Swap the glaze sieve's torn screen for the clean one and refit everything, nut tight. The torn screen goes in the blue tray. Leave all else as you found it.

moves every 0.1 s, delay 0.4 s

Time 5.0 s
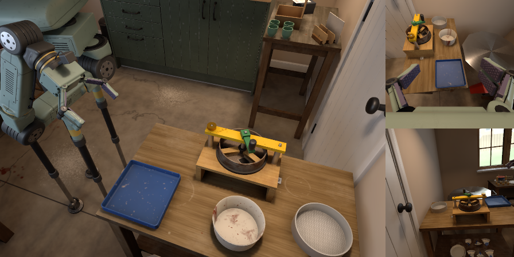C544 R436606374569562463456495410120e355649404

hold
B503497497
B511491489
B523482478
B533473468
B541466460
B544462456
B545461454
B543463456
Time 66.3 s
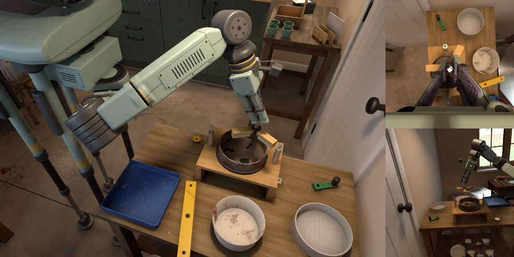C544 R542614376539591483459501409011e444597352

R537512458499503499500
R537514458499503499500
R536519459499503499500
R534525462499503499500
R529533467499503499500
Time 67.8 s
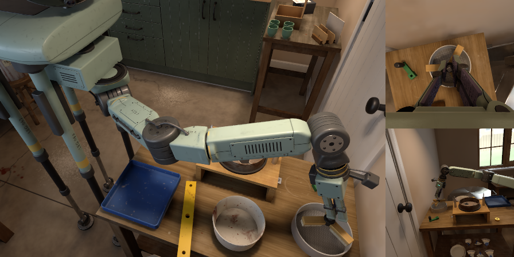C544 R585651327536591478447500415011e478619359

R499520500
R499525500500501499500
R500524501
R500518500
R499513499
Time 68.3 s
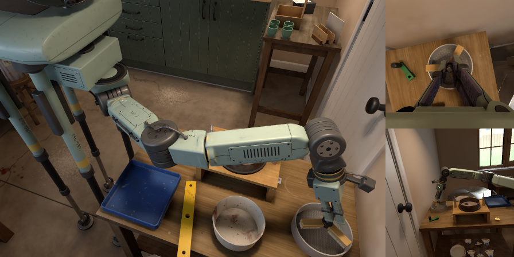C544 R585655327536590478447501415011e477620358

R499506500
hold
hold
hold
R500500500500500500521
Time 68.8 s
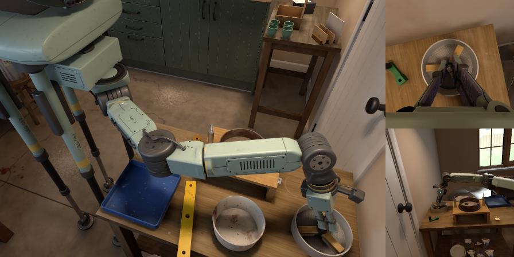C544 R585665327537590478446501416011e474626355

hold
hold
hold
hold
hold
R500493500
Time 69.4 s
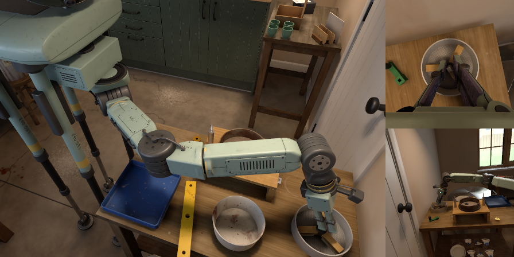C544 R585665327537590477446501416018e474626355

R500481500
R499466502
R498455505500499501500
R493452512500498501490
R486458524501498502500
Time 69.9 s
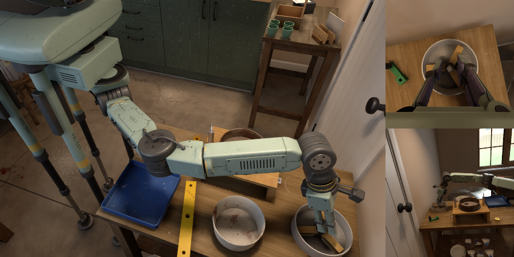C544 R585663327537590478446501416032e474625355

R479467534501498502500e485485495
R475477542501497502500
R474486544501497503500
R473489546501498503500
R472488548501498503500
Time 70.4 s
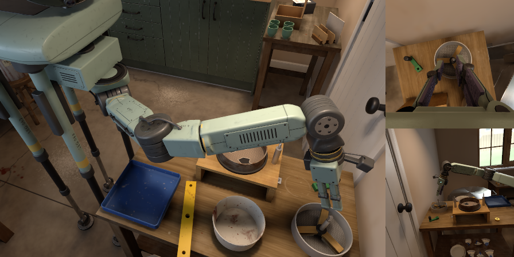C544 R580640335536591479448501414024e474614358

R472489547502497503500
R472489547502497503500
R472489547502497503500
R473488547502497503500
R473488547502497503500
